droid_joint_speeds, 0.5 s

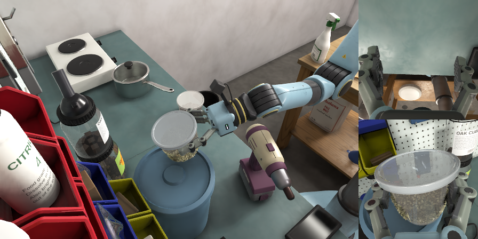R joints 30 -1 81 -29 -38 -147, 740 -305 310, 93 -30 -22, -32 -94 -10, 84. L joints 49 0 55 0 -103 0, 615 241 168, 0 0 -100, 0 -100 0, 104. Torso joints 680. Camera 927 56 789, -34 -61 -72, -84 54 -6

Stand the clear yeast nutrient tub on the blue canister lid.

[0.18, -0.10, -0.45, -0.15, 0.28, 0.11, 0.27, 0.00, 0.00, 0.00, 0.00, 0.00, 0.00, 0.00, 0.000]
